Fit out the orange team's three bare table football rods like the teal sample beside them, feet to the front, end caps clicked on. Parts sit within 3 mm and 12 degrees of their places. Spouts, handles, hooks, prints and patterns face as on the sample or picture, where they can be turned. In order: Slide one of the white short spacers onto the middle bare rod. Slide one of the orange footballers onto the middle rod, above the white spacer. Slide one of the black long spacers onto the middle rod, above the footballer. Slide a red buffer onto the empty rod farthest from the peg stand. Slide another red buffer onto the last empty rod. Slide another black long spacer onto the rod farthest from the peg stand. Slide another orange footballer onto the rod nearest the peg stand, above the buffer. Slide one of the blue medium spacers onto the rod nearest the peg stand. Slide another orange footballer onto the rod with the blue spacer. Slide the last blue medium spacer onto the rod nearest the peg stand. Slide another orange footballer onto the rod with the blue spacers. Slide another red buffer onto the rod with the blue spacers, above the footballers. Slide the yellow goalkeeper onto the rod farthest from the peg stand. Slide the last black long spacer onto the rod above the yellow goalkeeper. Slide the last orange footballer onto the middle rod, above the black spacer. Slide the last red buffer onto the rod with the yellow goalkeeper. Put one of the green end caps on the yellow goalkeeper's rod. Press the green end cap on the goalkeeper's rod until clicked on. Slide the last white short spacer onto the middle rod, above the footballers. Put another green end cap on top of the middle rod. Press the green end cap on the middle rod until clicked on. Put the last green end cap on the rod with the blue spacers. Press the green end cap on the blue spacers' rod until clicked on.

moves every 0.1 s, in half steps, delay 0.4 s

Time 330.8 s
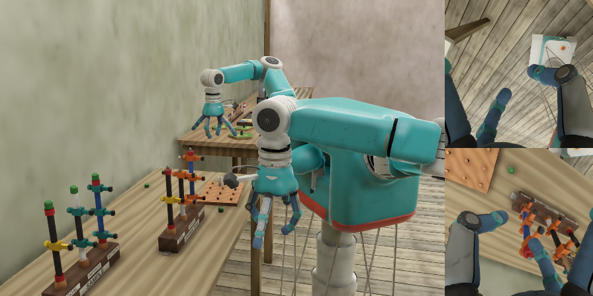C516 R492602641500600499447499415037t500475623i596500608m500525623r404500609e552542680 L523593431500600501408500540030t500522623i596500609m500478623r404500608e590549403

R501608502
R500608500500498500500
R500608500500498500500
R500608500
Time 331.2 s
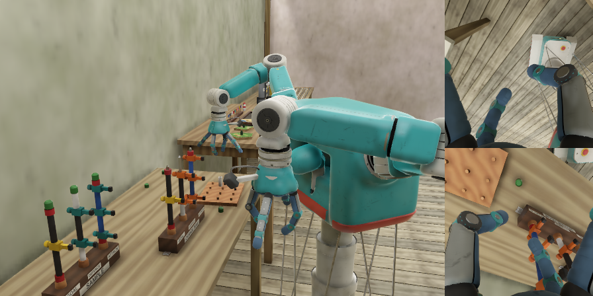C516 R494624645500600500449499414037t500475623i596500608m500525623r404500609e551542680 L523593431500600500408500540030t500522623i596500609m500478623r404500608e590549403

R500608500501498502500
R502604499
R502590499500498500500
R501568502
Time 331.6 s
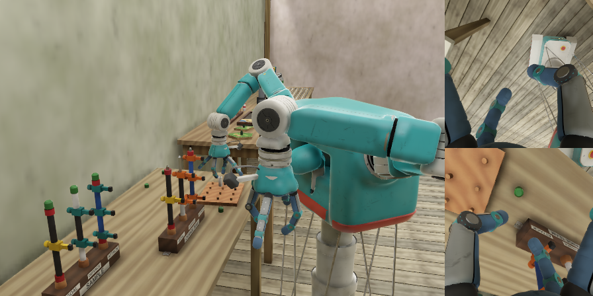C516 R494648645500600500450500413037t500475623i596500608m500525623r404500609e537548681 L523593431500600500408500540030t500522623i596500609m500478623r404500608e590549403

R501536502
hold
hold
hold
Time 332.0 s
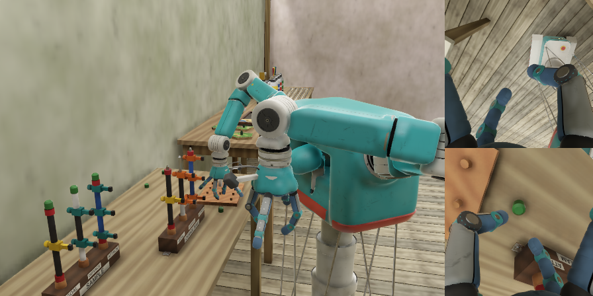C516 R494668645500600500451500413037t500475623i596500608m500525623r404500609e526560680 L523593431500600500408500540030t500522623i596500609m500478623r404500608e590549403

R500498500500498500500
hold
R502512499
R502542499
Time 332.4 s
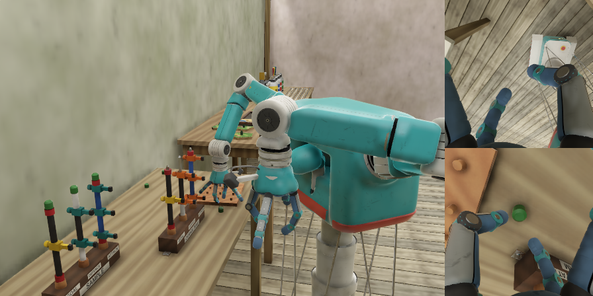C516 R494670646500600500451500413037t500475623i596500608m500525623r404500609e525561680 L523593431500600500408500540030t500522623i596500609m500478623r404500608e590549403

R500556500e466538489
R500546500e469532488
R499524498e486520496
hold
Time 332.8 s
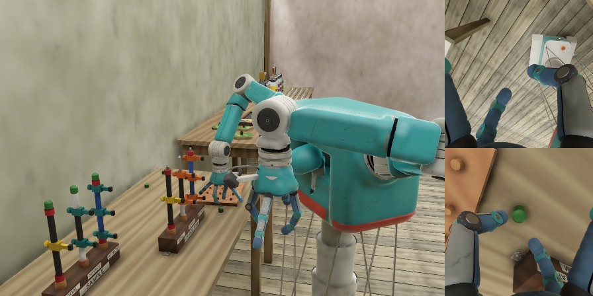C516 R494674645500600500452500412037t500475623i596500608m500525623r404500609e523564680 L523593431500600501408500540030t500522623i596500609m500478623r404500608e590549403

R502500501
hold
hold
Rt500506500m500495500
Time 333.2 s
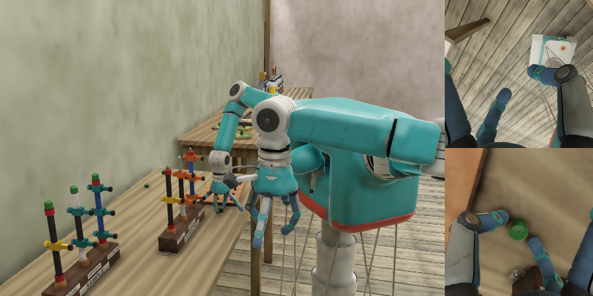C516 R494681645500600500452500412037t500475623i596500608m500525623r404500609e519568679 L523593431500600500408500540030t500522623i596500609m500478623r404500608e590549403

hold
Rt500506500m500495500
Rt500506500m500495500
Rt500506500m500495500
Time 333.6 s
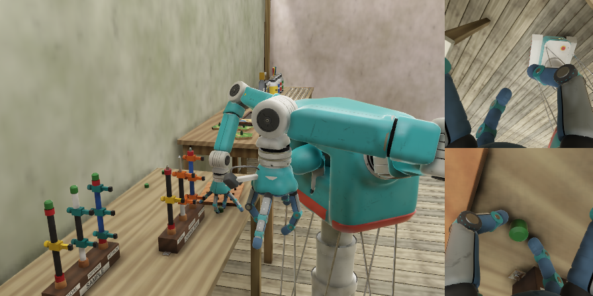C516 R494681645500600500452500412035t500476623i596500608m500525623r404500609e519568679 L523593431500600500408500540030t500522623i596500609m500478623r404500608e590549403

Rt500506500m500495500
Rt500506500m500494500
Rt500503498m500496498
Rt500505496i499500501m500491495r502500502
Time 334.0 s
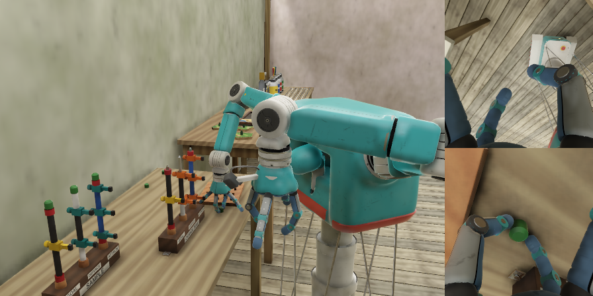C516 R494681645500600500452500412021t500484624i596500608m500519623r404500609e519568679 L523593431500600500408500540030t500522623i596500609m500478623r404500608e590549403

Rt500508494i497500503m500486492r505500504
R500482500t500509495i495500504r505500504
R500456500i495500504r505500504
R499426496500498500500i495500504r505500504
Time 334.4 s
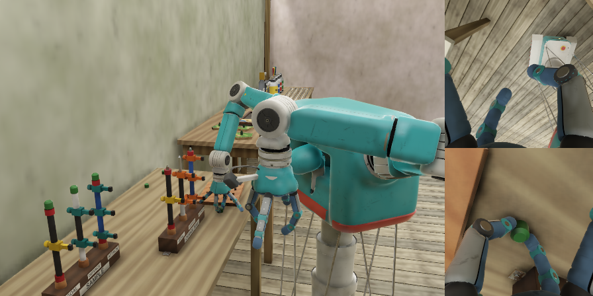C516 R494681645500600500452500412017t500487623i596500609m500517623r404500609e519568679 L523593431500600500408500540030t500522623i596500609m500478623r404500608e590549403

R495402491i495500504r505500504
R492390486500496500500i494500504r506500504
R491388482500496500500
R490390480500496500500i494500504r504500502
